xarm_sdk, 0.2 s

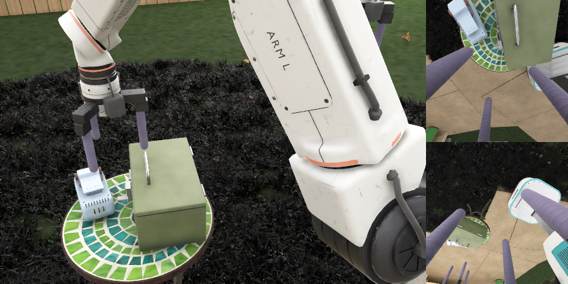R 508 -42 939, 0 0 -100, -30 -95 0, 116. L 519 490 810, 0 0 -100, -14 -99 0, 116. Camera -131 514 1254, 77 -29 -57, -35 -94 1
right.set_servo_cartesian([507.9, -41.6, 938.7, -179.9, 0.0, -17.7])
right.set_gripper_position(850)
left.set_servo_cartesian([518.7, 490.4, 809.7, -179.9, 0.2, -7.9])
left.set_gripper_position(850)

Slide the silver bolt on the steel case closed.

finish()
